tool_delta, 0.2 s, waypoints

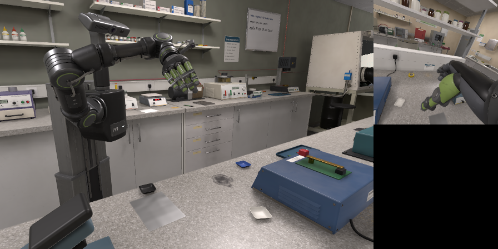R 21 56 630, 50 84 -23, -4 -24 -97, 77, tips 16 -2 113, 22 100 110, 6 82 112, -13 89 113, -29 92 94. Camera 406, 0 26 97, 100 0 0

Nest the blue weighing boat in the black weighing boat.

R500500500500500500484t500500500i496500499m500469463r500456457l503451476
